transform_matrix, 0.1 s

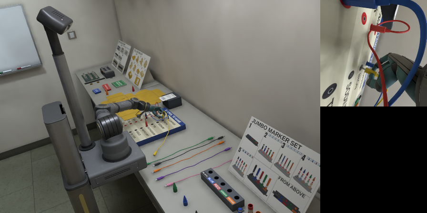R 471 357 70, 35 -73 -59, 90 43 0, 2, tips 14 28 90, 16 48 92, 6 37 53. Base. Camera -114 -1189 981, 31 84 -45, 90 -41 -14
matrix: -0.250 0.903 0.348 0.471 0.531 0.429 -0.731 0.357 -0.810 0.002 -0.587 0.070; gripper: 0.002; thumb: 0.014 0.028 0.090; index: 0.016 0.048 0.092; middle: 0.006 0.037 0.053
base: 0.000 0.000 0.000

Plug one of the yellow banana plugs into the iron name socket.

matrix: -0.266 0.904 0.336 0.465 0.560 0.429 -0.709 0.360 -0.785 -0.001 -0.620 0.066; gripper: 0.000; thumb: 0.017 0.045 0.081; index: 0.018 0.032 0.082; middle: 0.005 0.037 0.053
